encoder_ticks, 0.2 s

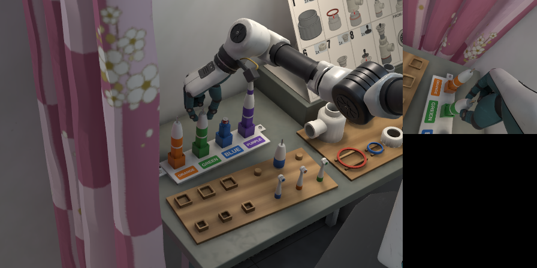R joints 46 26 35 -127 72 105, 604 -317 928, -1 -1 -100, 70 72 -1, 9, tips 15 28 125, 16 60 125, 7 45 69, -10 41 63, -21 40 56. Torso joints 444. Base. Camera -25 711 1930, 39 -64 -66, -84 -55 4
2572,2343,2444,598,2863,3248,9,15,28,125,16,60,125,7,45,69,-10,41,63,-21,40,56,444,0,0,2048

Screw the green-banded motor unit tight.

2570,2343,2447,597,2863,3250,14,17,25,124,15,65,125,7,45,68,-10,41,63,-21,40,56,444,0,0,2048
